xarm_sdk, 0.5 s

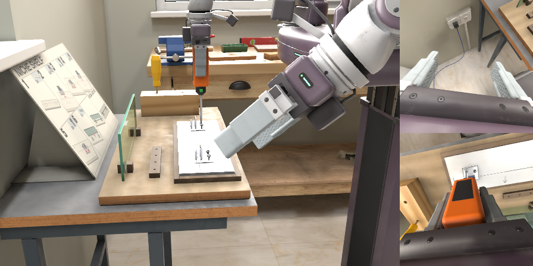R 343 -169 985, 1 0 -100, 1 100 0, 46. L 340 452 1016, 68 -25 -69, -55 -80 -24, 94. Base. Camera 435 901 1190, -8 -94 -34, -100 9 -1
right.set_servo_cartesian([343.4, -169.3, 985.5, 179.8, 0.5, 179.3])
right.set_gripper_position(418)
left.set_servo_cartesian([340.3, 451.7, 1016.5, -160.8, -42.8, -47.5])
left.set_gripper_position(850)
base.move(0.0, 0.0, 0.0)

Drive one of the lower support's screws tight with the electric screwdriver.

right.set_servo_cartesian([343.0, -169.5, 979.4, 179.8, 0.5, 179.3])
right.set_gripper_position(330)
left.set_servo_cartesian([340.7, 451.8, 1016.3, -160.9, -42.7, -47.4])
